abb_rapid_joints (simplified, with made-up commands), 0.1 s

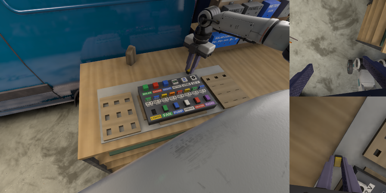R joints 74 66 -80 74 -95 83 -91, 488 -492 35, 0 0 -100, -99 -16 0, 19. L joints 121 79 -92 111 -73 114 -133, 349 400 276, 0 0 -100, 20 -98 0, 128. Torso joints 287. Base. Head -28 53. Camera 135 -35 506, 53 -28 -80, -47 -88 0
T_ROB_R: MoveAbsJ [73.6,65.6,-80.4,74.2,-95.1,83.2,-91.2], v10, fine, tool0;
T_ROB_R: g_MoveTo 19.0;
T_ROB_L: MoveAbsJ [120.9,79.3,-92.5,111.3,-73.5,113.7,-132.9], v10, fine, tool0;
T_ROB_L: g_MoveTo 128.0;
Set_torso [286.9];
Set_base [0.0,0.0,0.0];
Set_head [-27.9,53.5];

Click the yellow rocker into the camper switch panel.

T_ROB_R: MoveAbsJ [76.4,67.2,-79.1,79.1,-94.9,87.4,-90.8], v200, fine, tool0;
T_ROB_R: g_MoveTo 0.0;
Set_head [-28.0,53.5];
